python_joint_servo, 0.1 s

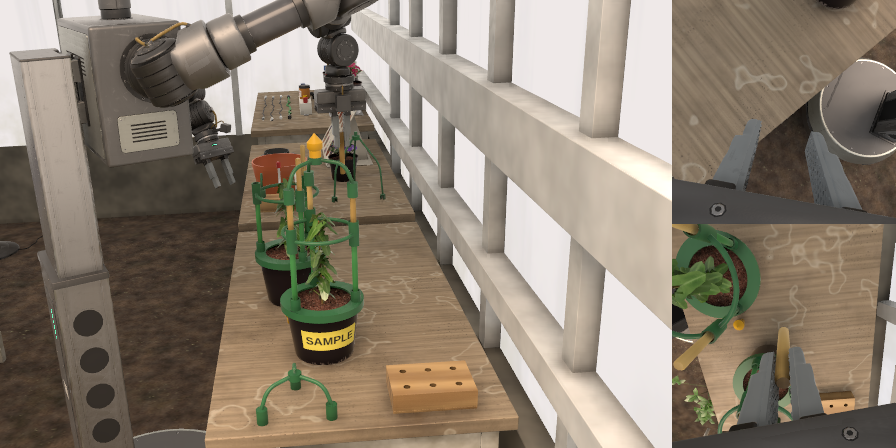R joints 115 21 -113 111 -69 17 -74, 490 -154 416, 1 0 -100, 95 -30 1, 11. L joints 83 75 -120 121 -34 -1 50, 369 341 221, 12 -48 -87, -97 -24 0, 40. Torso joints 840. Base. Camera -304 -1605 805, 44 83 -34, 88 -48 -4
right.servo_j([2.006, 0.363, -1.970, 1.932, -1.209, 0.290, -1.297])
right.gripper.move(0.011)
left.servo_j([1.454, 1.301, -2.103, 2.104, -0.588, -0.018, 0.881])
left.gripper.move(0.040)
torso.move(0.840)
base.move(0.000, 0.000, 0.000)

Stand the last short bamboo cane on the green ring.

right.servo_j([2.013, 0.287, -1.898, 2.042, -1.206, 0.291, -1.177])
right.gripper.move(0.000)
left.servo_j([1.455, 1.301, -2.103, 2.104, -0.588, -0.017, 0.881])
